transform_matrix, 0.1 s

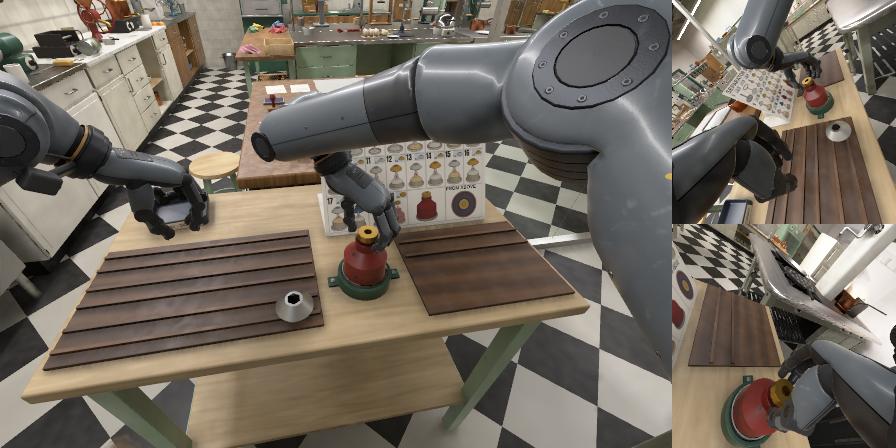R 554 -29 132, -1 -1 -100, -44 -90 1, 44, tips 17 16 123, 26 77 125, 6 77 124, -15 77 121. L 474 267 198, 0 0 -100, -71 71 0, 19, tips 17 -29 124, 25 -65 125, 6 -64 124, -13 -40 67. Base. Head 3 40. Camera 135 5 493, 77 4 -64, 6 -100 0
right matrix: 0.898 -0.440 -0.008 0.554 -0.440 -0.898 -0.012 -0.029 -0.002 0.014 -1.000 0.132; gripper: 0.044; thumb: 0.017 0.016 0.123; index: 0.026 0.077 0.125; middle: 0.006 0.077 0.124; ring: -0.015 0.077 0.121
left matrix: -0.706 -0.708 -0.002 0.474 -0.708 0.706 -0.004 0.267 0.004 -0.002 -1.000 0.198; gripper: 0.019; thumb: 0.017 -0.029 0.124; index: 0.025 -0.065 0.125; middle: 0.006 -0.064 0.124; ring: -0.013 -0.040 0.067
base: 0.000 0.000 0.000
head: 0.058 0.693

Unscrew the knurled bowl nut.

right matrix: 0.904 -0.428 -0.008 0.554 -0.428 -0.903 -0.012 -0.029 -0.002 0.015 -1.000 0.133; gripper: 0.040; thumb: 0.017 0.020 0.123; index: 0.026 0.073 0.125; middle: 0.006 0.073 0.124; ring: -0.015 0.072 0.121
left matrix: -0.706 -0.708 -0.001 0.473 -0.708 0.706 -0.004 0.267 0.004 -0.002 -1.000 0.198; index: 0.025 -0.064 0.124; middle: 0.006 -0.065 0.124
head: 0.056 0.693
